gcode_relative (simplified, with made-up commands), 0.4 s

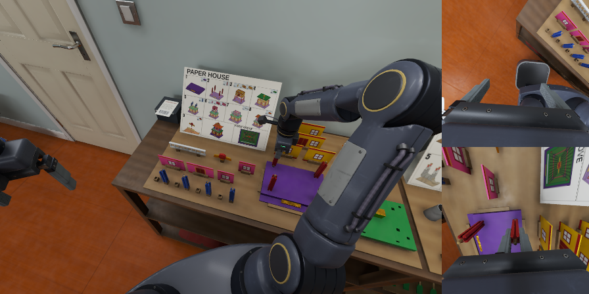R 423 -364 120, 0 0 -100, 83 -55 0, 15. L 324 278 362, 0 0 -100, 0 -100 0, 110. Base. Camera 45 -22 726, 60 -18 -78, -29 -96 0

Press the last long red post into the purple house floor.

T1 G91 G1 X-0.4 Y-0.3 Z-9.9 A0.0 B0.0 C0.0 S0.4
